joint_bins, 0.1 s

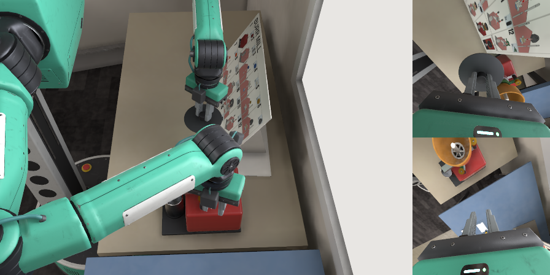R joints 102 79 -106 113 -90 86 -37, 489 -457 1120, 0 -1 -100, 94 -34 0, 24. L joints 80 7 -95 95 -96 80 -40, 477 -111 1028, -8 -8 -99, 79 -62 -1, 22. Torso joints 783. Base. Camera 457 -853 1887, 2 61 -79, 100 -3 0

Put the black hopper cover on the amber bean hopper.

128 128 128 128 128 128 128 55 128 117 130 113 130 129 126 28 128 128 128 128
